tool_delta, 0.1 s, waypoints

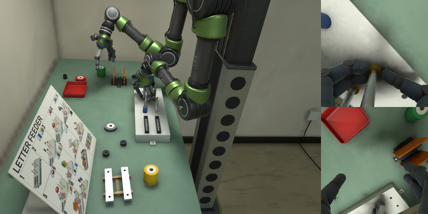R -237 596 1270, 0 100 0, 43 0 90, 107, tips 0 -63 146, 12 61 147, -12 62 147. L -22 730 1157, 7 99 -8, -72 10 69, 18, tips 0 18 129, 12 -17 131, -12 -16 131. Base. Camera 773, 5 55 83, 100 -9 0

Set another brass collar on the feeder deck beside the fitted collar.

R500500500500500500488t500507499i500491499m500492499 L500499485498500500504t500502500i500497500m500497500 B500501500
